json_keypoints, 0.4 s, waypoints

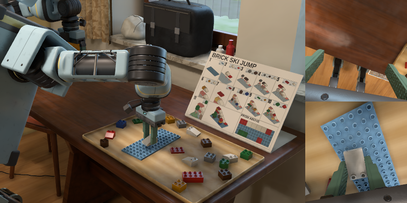R 373 -416 48, 1 1 -100, 26 96 1, 30. L 431 31 245, 0 0 -100, 0 -100 0, 110. Base. Camera -590 -1144 711, 74 55 -39, 60 -80 2
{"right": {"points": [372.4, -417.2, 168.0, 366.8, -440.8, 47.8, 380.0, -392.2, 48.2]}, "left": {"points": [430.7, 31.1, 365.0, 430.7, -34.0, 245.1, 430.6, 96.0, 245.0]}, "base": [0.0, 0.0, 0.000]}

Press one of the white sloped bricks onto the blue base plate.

{"right": {"points": [364.9, -430.8, 157.0, 364.5, -440.3, 37.0, 365.9, -420.3, 37.1]}, "left": {"points": [431.0, 31.5, 365.0, 431.0, -33.6, 245.0, 430.9, 96.4, 245.0]}}
